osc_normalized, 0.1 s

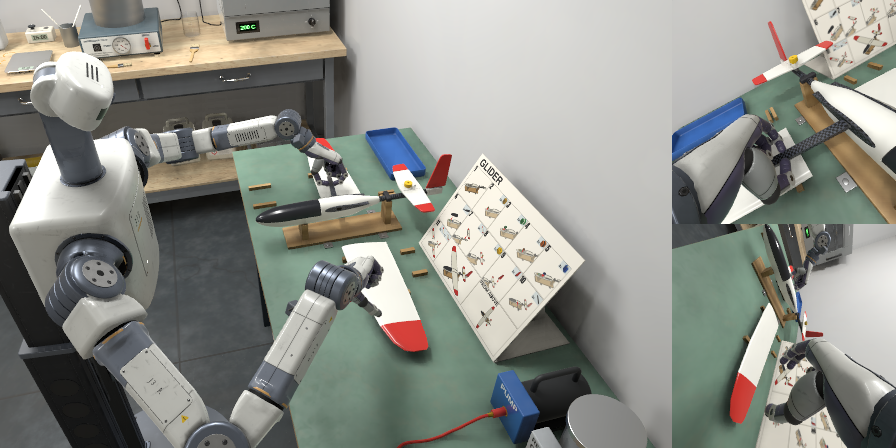R 578 -138 161, 58 4 -82, 4 100 7, 64, tips 15 7 125, 23 86 125, 6 86 125, -10 40 66, -21 39 60. L 578 408 68, 3 -29 -96, -100 0 -3, 3, tips 18 -34 106, 19 -58 108, 6 -45 63, -10 -43 56, -22 -42 50. Base. Camera 373 -933 1000, 13 77 -62, 99 -16 -1

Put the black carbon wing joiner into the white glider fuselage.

[0.000, 0.000, 0.000, 0.000, 0.000, 0.000, -0.33, 0.000, 0.000, 0.000, 0.000, 0.000, 0.000, 0.000, 0.000, 0.000, 0.000, 0.000, 0.000, 0.000, 0.000, 0.000, -0.013, 0.000, 0.019, 0.043, 0.005, 0.032, 1.00, 0.000, 0.000, 0.000, 0.000, 0.000, 0.000, 0.000, 0.000, 0.000, 0.000, 0.000, 0.000, 0.000, 0.000, 0.000, 0.000, 0.000, 0.000]
